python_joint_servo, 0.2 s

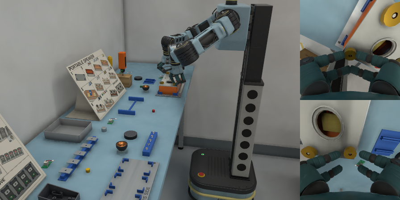R joints 52 33 -75 103 54 -97 57, 419 -125 65, 1 -14 -99, 99 15 -1, 35, tips 19 -26 110, 19 26 110, -19 25 109, -19 -25 109. L joints 56 45 -87 121 -114 82 18, 317 106 63, -12 -8 -99, 53 -85 0, 19, tips 19 18 108, 19 -17 108, -19 -5 107, -19 6 108. Torso joints 755. Base. Camera 149 1610 597, 20 -90 -39, -98 -22 -1
right.servo_j([0.906, 0.575, -1.307, 1.803, 0.939, -1.696, 0.997])
right.gripper.move(0.035)
right.move_thumb(0.019, -0.026, 0.110)
right.move_index(0.019, 0.026, 0.110)
right.move_middle(-0.019, 0.025, 0.109)
right.move_ring(-0.019, -0.025, 0.109)
left.servo_j([0.980, 0.786, -1.518, 2.111, -1.984, 1.428, 0.314])
left.gripper.move(0.019)
left.move_thumb(0.019, 0.018, 0.108)
left.move_index(0.019, -0.017, 0.108)
left.move_middle(-0.019, -0.005, 0.107)
left.move_ring(-0.019, 0.006, 0.108)
torso.move(0.755)
base.move(0.000, 0.000, 0.000)

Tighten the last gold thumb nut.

right.servo_j([0.982, 0.608, -1.400, 1.830, 0.935, -1.581, 0.391])
right.move_index(0.019, 0.025, 0.110)
left.servo_j([1.061, 0.759, -1.597, 2.095, -1.948, 1.479, -0.305])
left.gripper.move(0.004)
left.move_thumb(0.019, 0.011, 0.104)
left.move_index(0.019, -0.006, 0.100)
left.move_middle(-0.019, 0.003, 0.101)
left.move_ring(-0.019, -0.003, 0.101)
